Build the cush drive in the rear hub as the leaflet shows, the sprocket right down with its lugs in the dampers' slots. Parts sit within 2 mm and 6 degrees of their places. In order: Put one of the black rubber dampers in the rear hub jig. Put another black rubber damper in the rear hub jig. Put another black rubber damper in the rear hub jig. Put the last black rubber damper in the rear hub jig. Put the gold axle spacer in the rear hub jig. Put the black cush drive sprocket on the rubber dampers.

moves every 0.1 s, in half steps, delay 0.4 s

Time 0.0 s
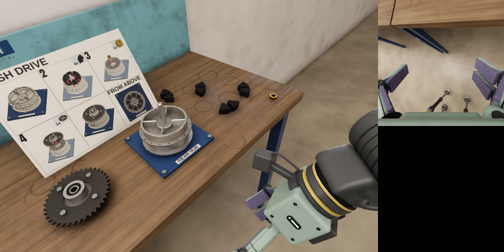C542 R509596288441580501553538576120e615604279

hold
R500496500
R500488500e500488500
R500476500e500474500
R500464500e500464500
R500454500e498456500
R500450500e496454500
R500458500e498460500
R500464500e500464500
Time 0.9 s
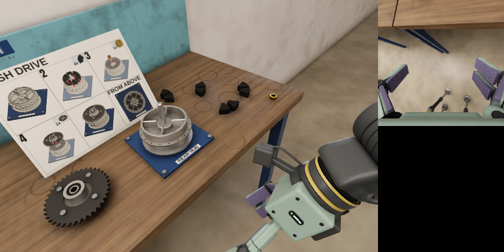C542 R509590288440580501553538576120e615598279

R500464500e502464500
R500462500e500462500
R500464500e500464500
R500466500e500466500
R500466500e500466500
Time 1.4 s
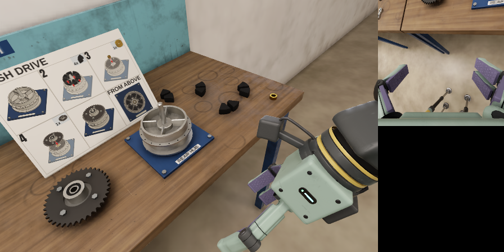C542 R509578288440580501553538576120e614587279

R500466500e500466500
R500468500e502466500
R500462500e500462500
R500460500e500460500
R500462500e500462500
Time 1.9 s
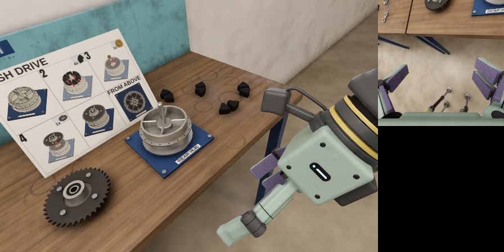C542 R509569288440580501553538576120e614577279

R500464500e500462500
R500466500e502464500
R500472500e504468500
R500484500e504482500
R500496500
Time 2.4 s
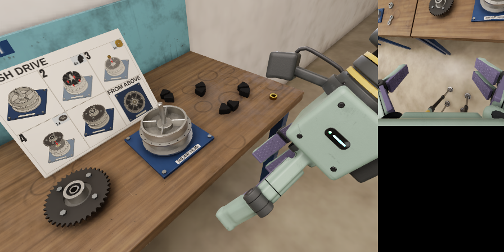C542 R509558288441580501553538576120e614567279

hold
hold
R500498500
hold
B503499499
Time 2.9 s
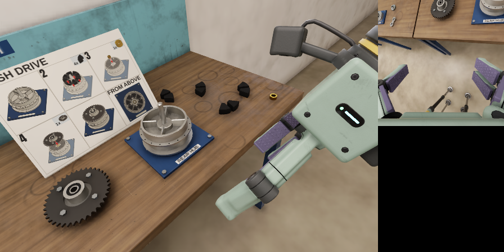C542 R509555288440580501553539576120e615563279

B510494495
B521487490
B532481484
B541475480
B547471477
B551469475
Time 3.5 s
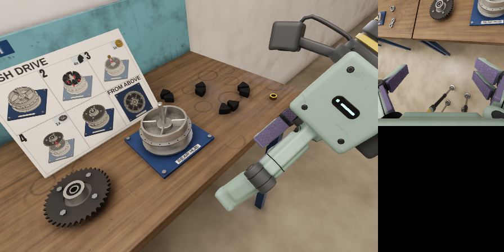C542 R509554293441580502554538575120e615562283

B553468474
B553468474
B551469475
B545472478
B538477481
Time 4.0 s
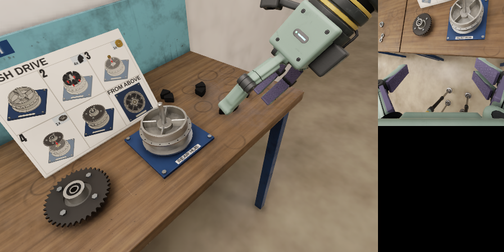C542 R515555330441580507560538570120e620562310

B529482485
B519489490
B509495496
hold
hold
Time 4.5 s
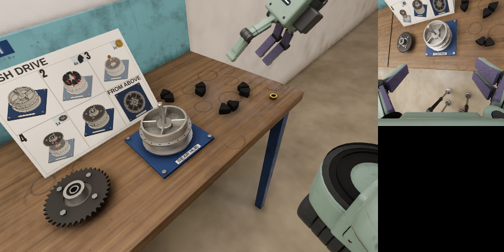C542 R523555363442580511566539565120e626562334

hold
hold
R502508512504498496478
R505516526508494490500
R508524542513490483500
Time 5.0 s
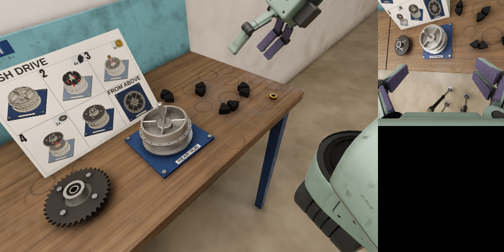C542 R524554365442580512566538564120e627562336

R512532553519488477500
R512534557523486477500
R512536559523484475500
R512536559523486475500
R512538557523486475500
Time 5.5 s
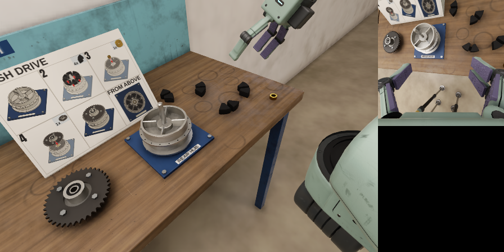C542 R526560374451585516565524572102e624562340

R512540559523484475500
R511540561521482475500
R513546567517480475500
R513552571511476476500
R513554569503474478500
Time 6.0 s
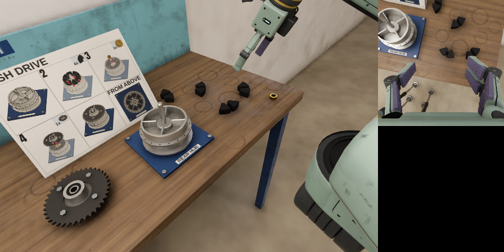C542 R529570390468590528555493583098e621562345

R513552569495474478500
R513550565489474480500
R513550561485474481500
R512550557483474481500e462500536
R510550552483476481500e459482530
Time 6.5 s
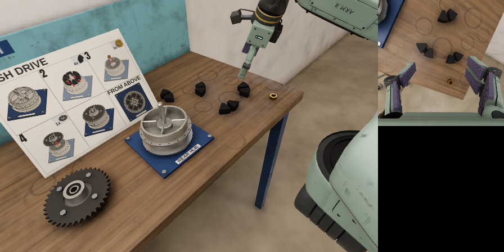C542 R533584408481594528531479593098e616565353

R510550552483476481500e455484532
R510550548483476483500
R507546532487482487500
R503538514492490492500
R502520504
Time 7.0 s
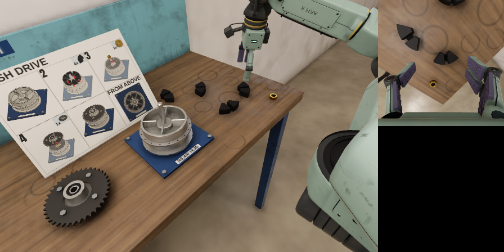C542 R536596422492599510507491599098e608565361

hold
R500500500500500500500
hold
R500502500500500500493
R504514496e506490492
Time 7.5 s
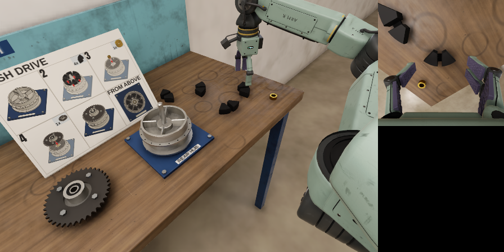C542 R537606428500600500495500600098e600567367

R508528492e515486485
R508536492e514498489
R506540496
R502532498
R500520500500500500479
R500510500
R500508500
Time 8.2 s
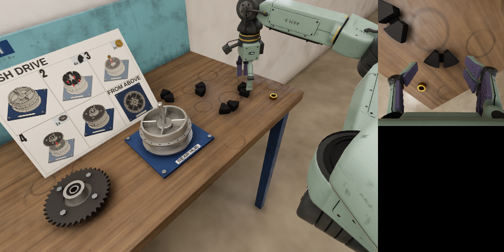C542 R539612427500600500495500600091e603567365

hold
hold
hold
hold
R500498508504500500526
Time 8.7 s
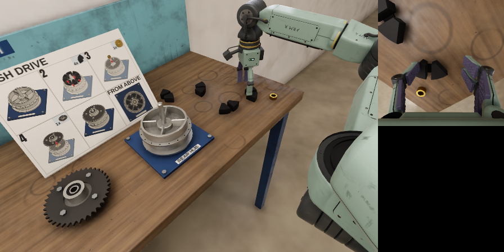C542 R539615426500600498495502600079e603567366

R502484504
R511476486504504500500
R523476471504508500500
R525488469502508500500
R521498473500508500500
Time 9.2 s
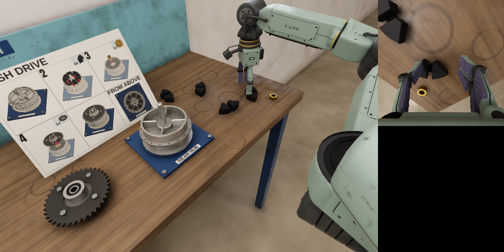C542 R539614427500600498495502600075e603567366

R513502485
hold
hold
hold
R504506490500504500492
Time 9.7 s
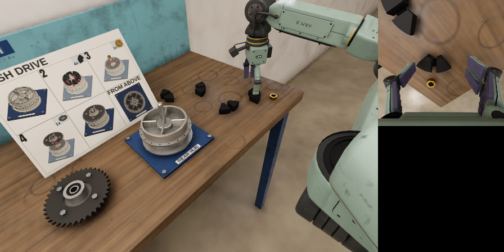C542 R544610420500600500502500600098e609565359

R511512480500508502500
R511518484500508502500
R508522490500506500500
R504520494
R502514498500502500479
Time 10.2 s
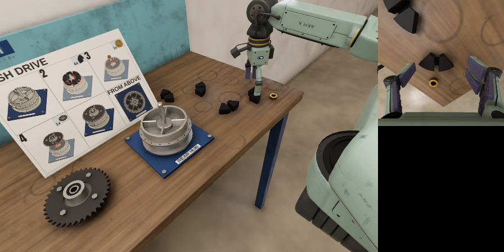C542 R545611418500600500504500600097e611565358

R500508500
R500506500
hold
hold
hold
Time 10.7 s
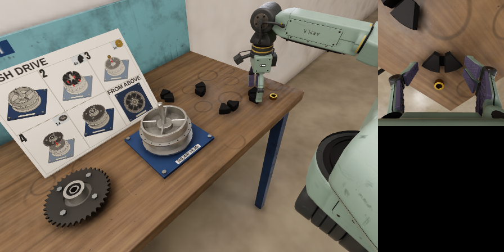C542 R546616416500600500508500600084e613567357

hold
R498484500500498500500
R496466498504496500500
R482448491514492501500
R467442483524486501500
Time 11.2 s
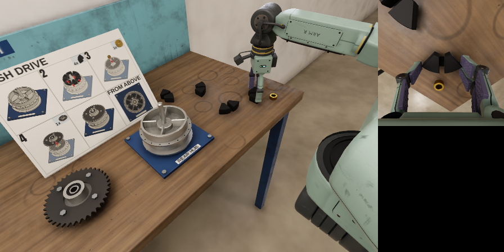C542 R546616416500600500508500600076e613567357

R453450476528482501500
R447464474530480503500
R443472474530480503500
R443474472530480505500
R443476472528482505500
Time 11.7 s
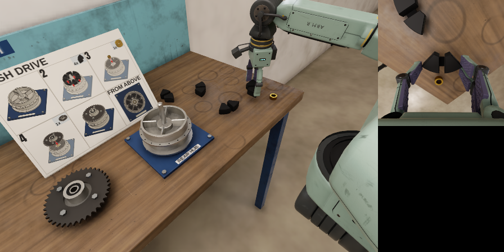C542 R541605414499599513500487599076e614561353

R441476470528480507500
R431474465526478507500
R426474461518476505500
R420474459506474500500e458500542
R420474457492474496500e441510562
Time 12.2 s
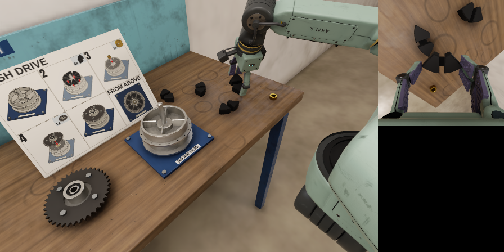C542 R525597406491591540483459590075e614558351

R428480459482476491500e430498557
R434482461477478487500e424480545
R439484465475480485500
R441486468473480485500
R443488466475482485500
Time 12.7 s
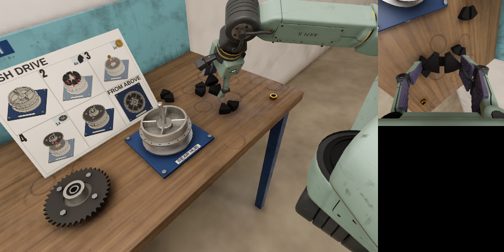C542 R504590395480589542463454581076e602557362

R443490466477482483500
R441496464477480483500
R443504464477480483500
R459518472485488487500
R477526481492494494500
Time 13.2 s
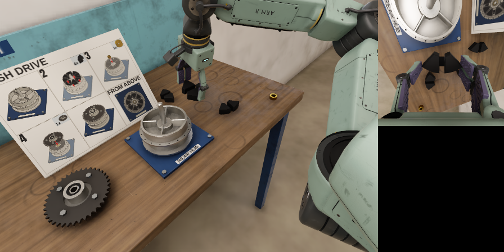C542 R488586386489598516443480580076e579551371

R490516492
R498506498500498500500
R500500500
hold
R500500500
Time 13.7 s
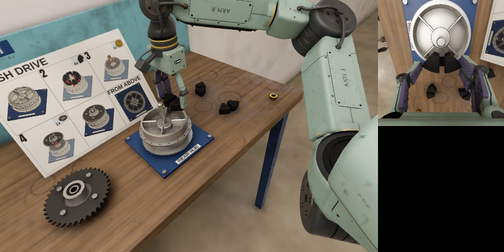C542 R477590378499600500432499574075e565551375

R500506500498500500500
R502514498
R502520498
R502522500
R500522500
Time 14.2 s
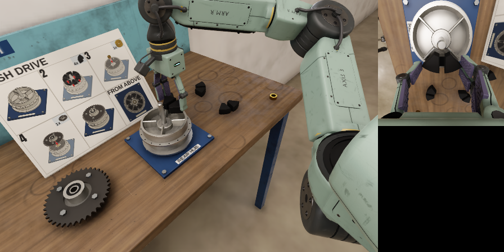C542 R477590378499600500432500573075e565552376

R500522500
R500518500
R500512500
R500506500
hold
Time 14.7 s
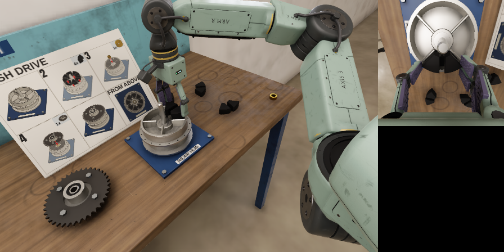C542 R477596378499600499432500573075e566554377

hold
R500500500500500500512
hold
hold
hold
hold
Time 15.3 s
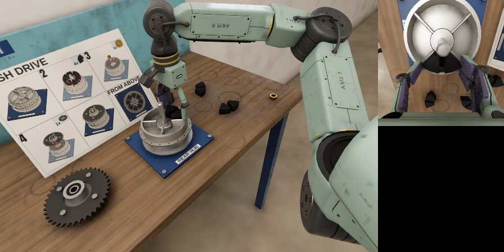C542 R477598378499600499432500573076e566555377

hold
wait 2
R504484504
R509468514504504502511
R516472539510514508500
R521486561515524515500
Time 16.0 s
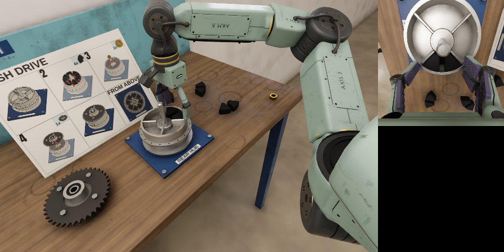C542 R477598378499600499432500573088e566555377

R523498571519528517500
R521506569519528517500
R521510567519528517500e542530500
R523512571519528515500e536542505
R527516579512530510500
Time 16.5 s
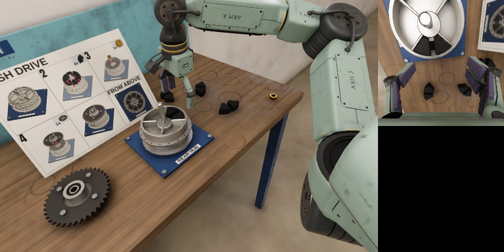C542 R481593388492599509442488581099e572553375

R529518583502532508500
R531522581492534502500
R527522571482530495500
R523522565478528493500
R523524563476528491500
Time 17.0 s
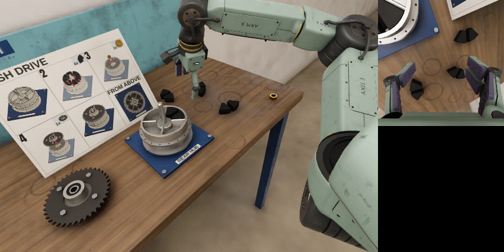C542 R489597411485595526473471592099e583560374

R522528559476526491500e453500514
R520530555478526491500
R514532537486520493500
R507534516492512496500
R502520504
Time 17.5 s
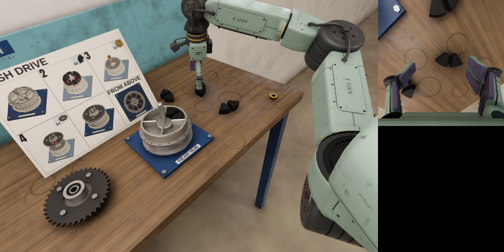C542 R496603429496600508498492600099e573562378

hold
R498500500
R500500500500500500500
R500504500500500500492
R500516500
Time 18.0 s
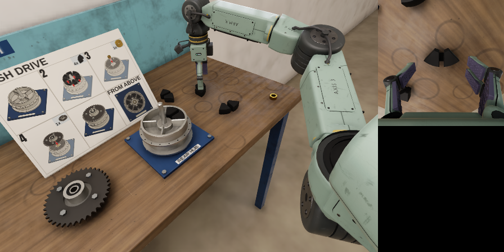C542 R498610434500600500508500600099e568565380

R498530500
R498530500
R500522500500498500479
R500512500
R500506500
hold
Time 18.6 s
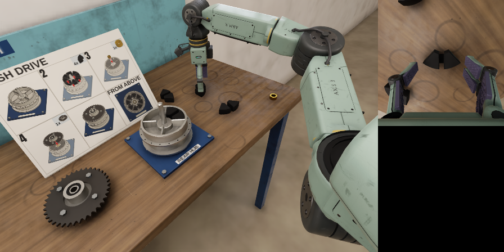C542 R498614434500600500508500600091e569567381

hold
hold
hold
R500484498
R500466496504502502500
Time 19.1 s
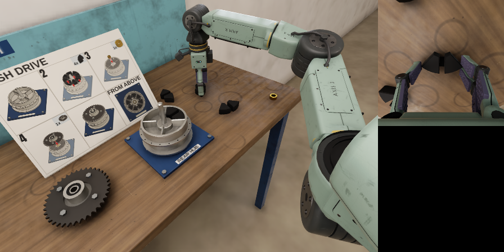C542 R497616434500600500508500600077e569568381

R503448480514508507500
R508442462522514511500
R508452448525516513500
R508466442525516515500
R507474438525516517500
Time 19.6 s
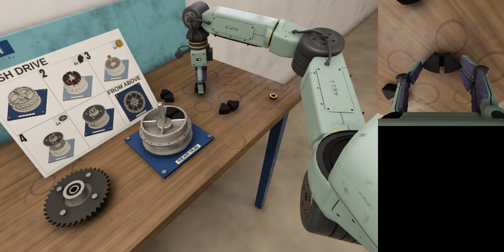C542 R497611433499600503509497600076e573564379

R505476434523516519500e565502469
R501478434523516519500e553522480
R497478436521516521500e545516480
R491476426515516523500
R485474417507518522500
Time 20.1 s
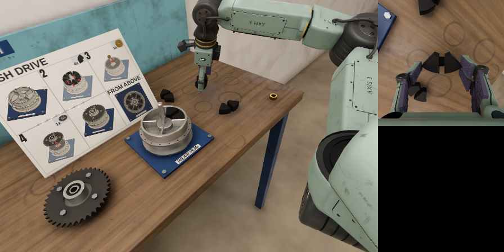C542 R500600418488595529526475593076e592559369

R480474409495520518500
R476476411482518511500
R473480419472516505500e459498526
R473482429466514499500e444506538
R471486437466514493500e437488529
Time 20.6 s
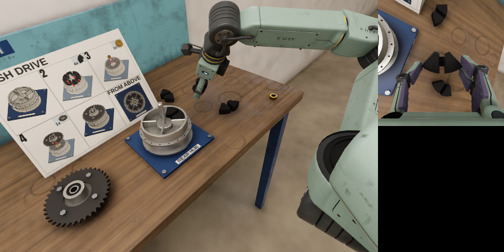C542 R497594397476585546547469583076e600558364

R467486437466514489500
R463488438468516489500
R458490442471516487500
R454496444473516483500e415476514
R452502450477516483500e407500524
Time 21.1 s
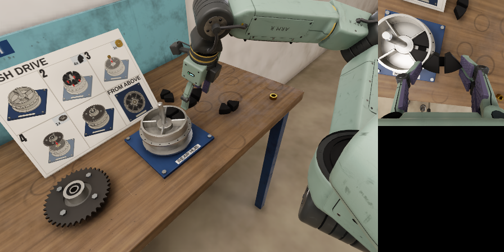C542 R490589377481595526560490579076e586554370

R461516470485512487500e429514523
R478528495492506492500e463514514
R492520504496504498500
hold
R500500500500500500500
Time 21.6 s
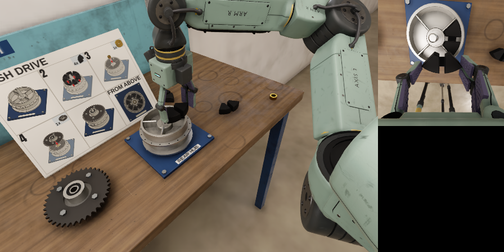C542 R478588362497600503571500570075e564550375

hold
hold
R498506500
R498512500
R498516500
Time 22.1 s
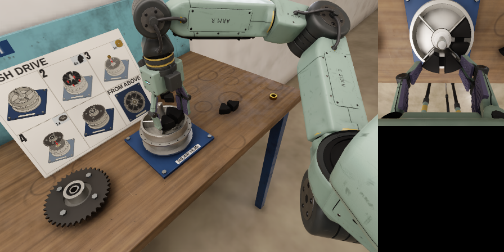C542 R476591362500600500573500568075e563551376

R500518500
R500516500
R500516502
R500514500
R500510500
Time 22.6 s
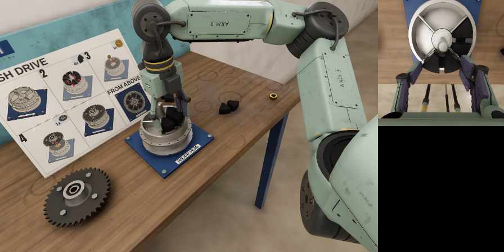C542 R476594362500600500573500569075e563553377

R500506500
hold
hold
hold
R500498500500500500512
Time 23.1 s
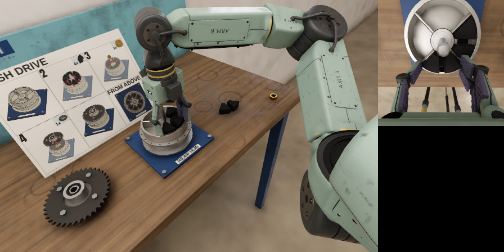C542 R476598362500600500573500569075e563554377

hold
R500500500
hold
hold
hold
